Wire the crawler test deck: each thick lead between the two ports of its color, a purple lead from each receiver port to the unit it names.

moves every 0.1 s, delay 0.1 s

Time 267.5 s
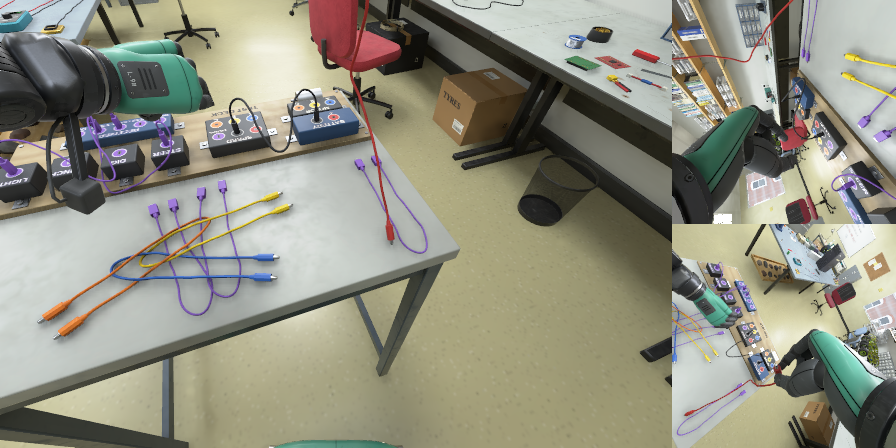C551 R495493347511599511425501566000t514536624i516557626m507545563r490543557l478542552e566494288 L441558352471557577406500465013t515473625i515433626m506457574r490459566l478461560e372536251 E500540

R504481503494525511500
R504481503494526512500e494488492
R505483503495526512500e497488492
R505486503497527511500
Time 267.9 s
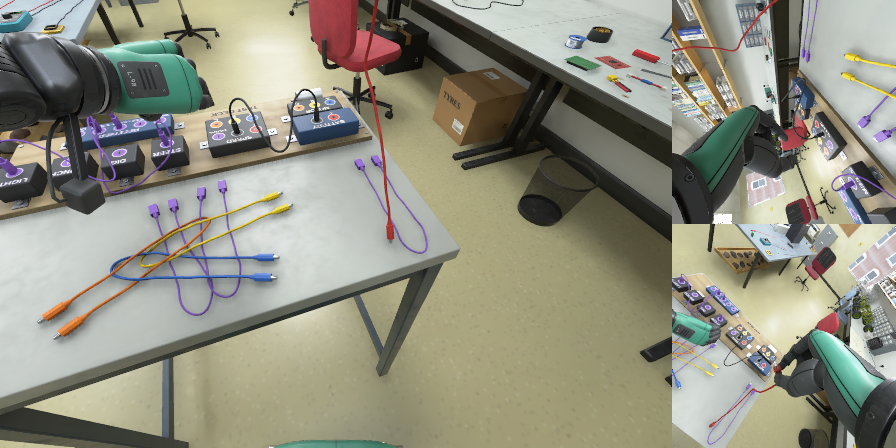C551 R496486348499600501450498587000t514536624i516557626m507545563r490543557l478542552e563490285 L441558352471557577406500465013t515473625i515433626m506457574r490459566l478461560e372536251 E500540

R504488503499527511500
R504491502500527511500
R504493502501527512500
R504493502502528511500
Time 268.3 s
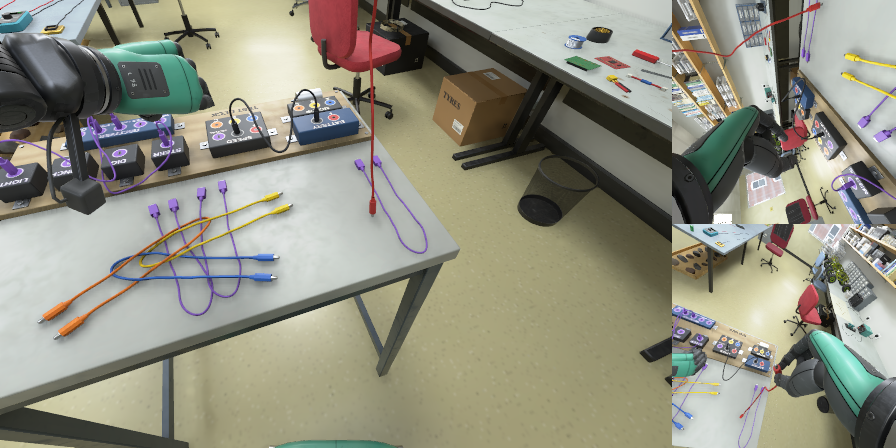C551 R497481349484599502486496599000t514536624i516557626m507545563r490543557l478542552e564487283 L441558352471557577406500465013t515473625i515433626m506457574r490459566l478461560e372536251 E500540

R503493502502528511500
R502493501501527511500e498492493
R502494501501526511500e496491493
R503494502502525510500
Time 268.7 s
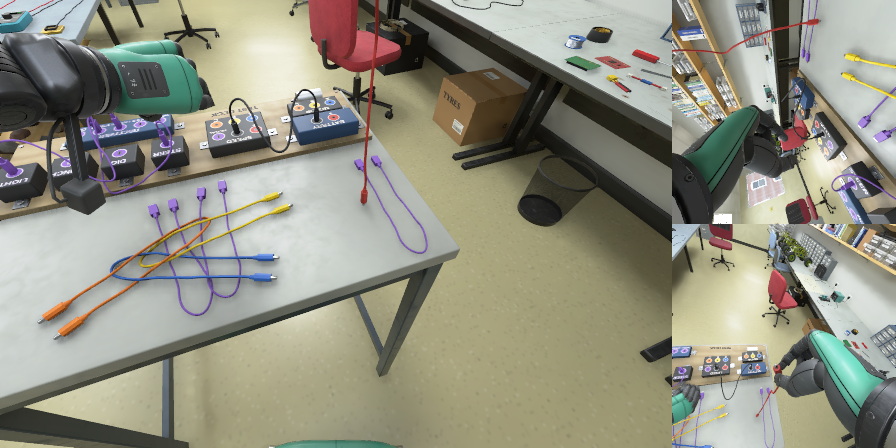C551 R498479351471595513524494597000t514536624i516557626m507545563r490543557l478542552e565485281 L441558352471557577406500465013t515473625i515433626m506457574r490459566l478461560e372536251 E500540

R503495502502523509500
R502496502501521509500
R501497501501519508500
R500499500501512505500
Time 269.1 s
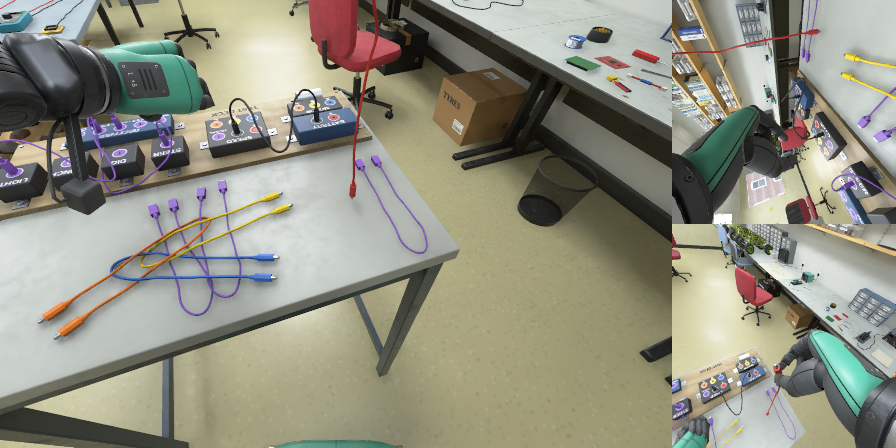C551 R499476352465590526555498584000t514536624i516557626m507545563r490543557l478542552e562483279 L441558352471557577406500465013t515473625i515433626m506457574r490459566l478461560e372536251 E500540

hold
R501500499500501500500
hold
hold
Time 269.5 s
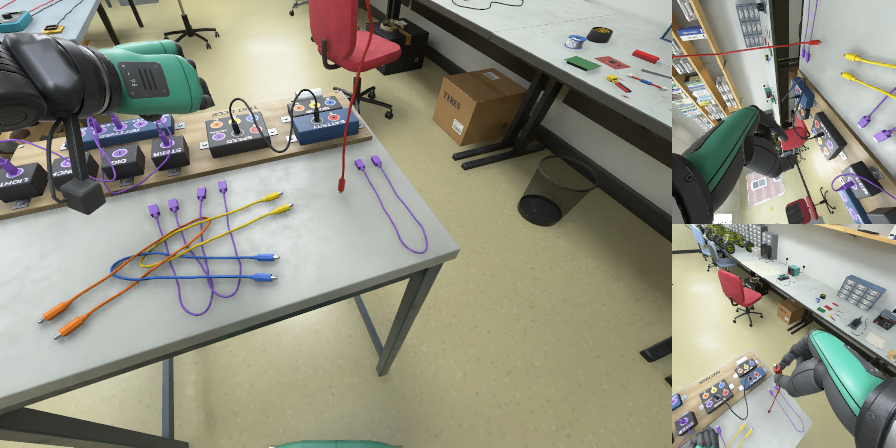C551 R499476352464588530564499577000t514536624i516557626m507545563r490543557l478542552e561482279 L441558352471557577406500465013t515473625i515433626m506457574r490459566l478461560e372536251 E500540

R500499500
hold
hold
hold
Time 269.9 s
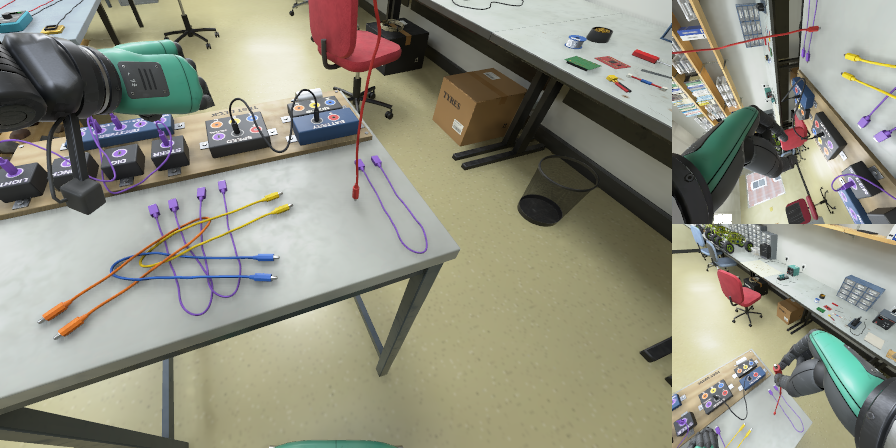C551 R499476352464588530564499577000t514536624i516557626m507545563r490543557l478542552e561482279 L441558352471557577406500465013t515473625i515433626m506457574r490459566l478461560e372536251 E500540

hold
Rt500508497
hold
hold
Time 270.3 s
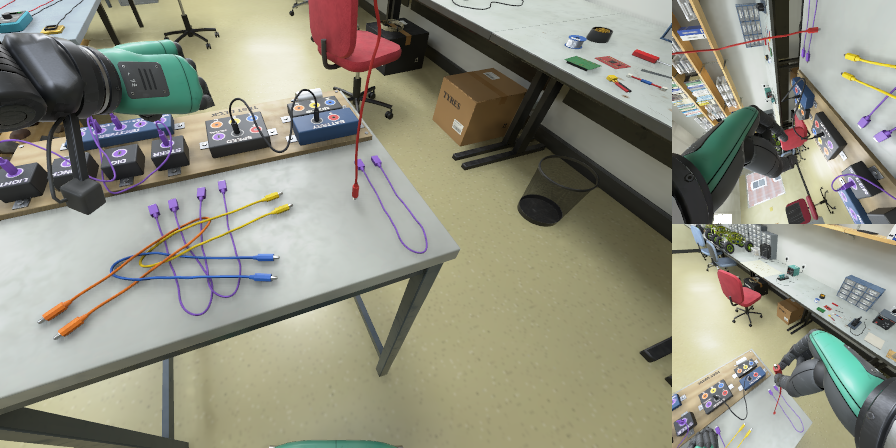C551 R499476352464588530564499577000t514536624i516557626m507545563r490543557l478542552e561482279 L441558352471557577406500465013t515473625i515433626m506457574r490459566l478461560e372536251 E500540

hold
hold
hold
hold
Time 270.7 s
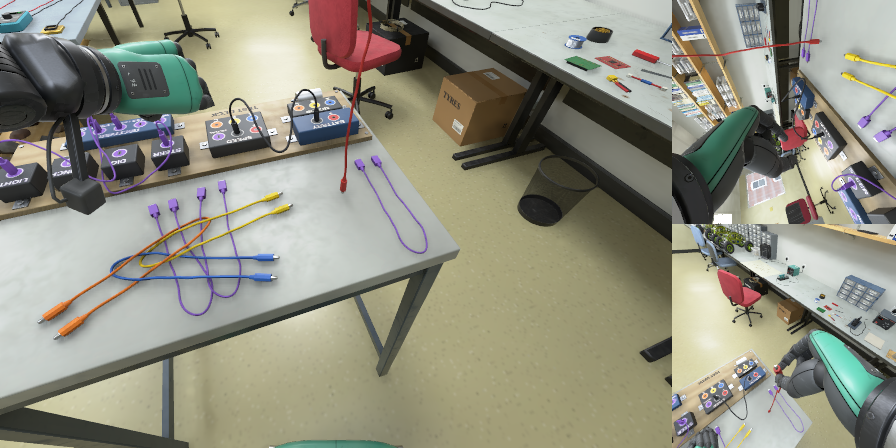C551 R499476352464588530564499577000t513536624i516557626m507545563r490543557l478542552e561482279 L441558352471557577406500465013t515473625i515433626m506457574r490459566l478461560e372536251 E500540

hold
hold
hold
Rt503508498
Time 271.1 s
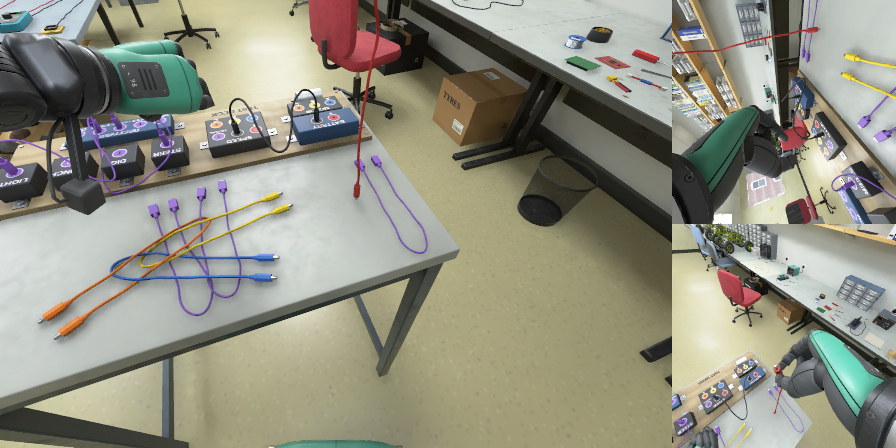C551 R499476352464588530564499577000t513536624i516557626m507545563r490543557l478542552e561482279 L441558352471557577406500465013t515473625i515433626m506457574r490459566l478461560e372536251 E500540

hold
hold
hold
hold
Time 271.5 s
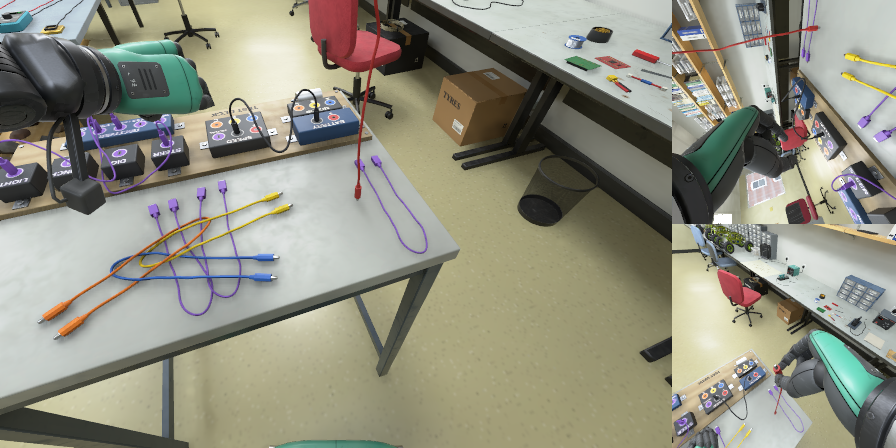C551 R499476352464588530564499577000t513536624i516557626m507545563r490543557l478542552e561482279 L441558352471557577406500465013t515473625i515433626m506457574r490459566l478461560e372536251 E500540

hold
hold
hold
hold
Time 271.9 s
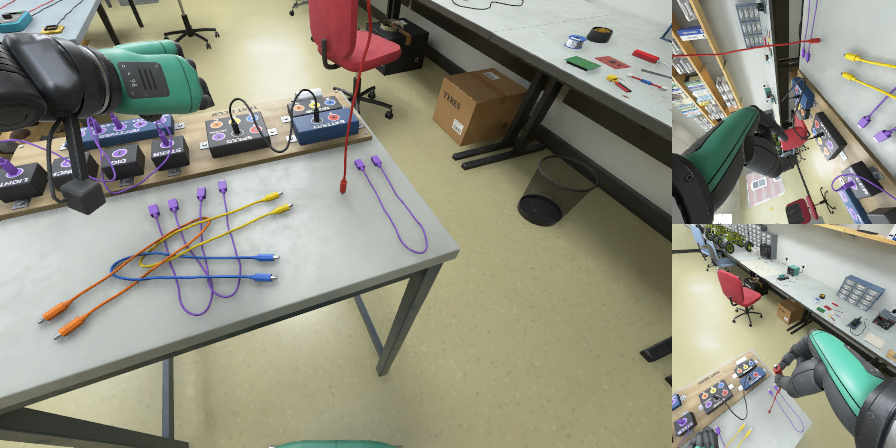C551 R499476352464588530564499577000t513536624i516557626m507545563r490543557l478542552e561482279 L441558352471557577406500465013t515473625i515433626m506457574r490459566l478461560e372536251 E500540

hold
hold
hold
hold
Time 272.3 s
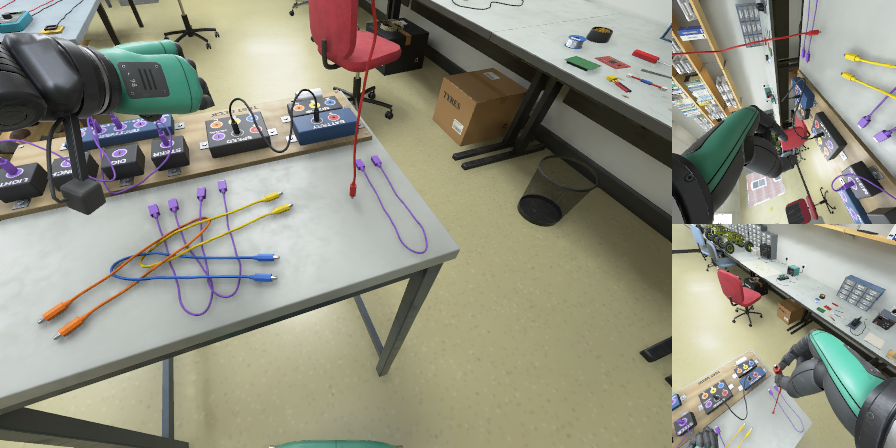C551 R499476352464588530564499577000t513536624i516557626m507545563r490543557l478542552e561482279 L441558352471557577406500465013t515473625i515433626m506457574r490459566l478461560e372536251 E500540

hold
hold
hold
hold
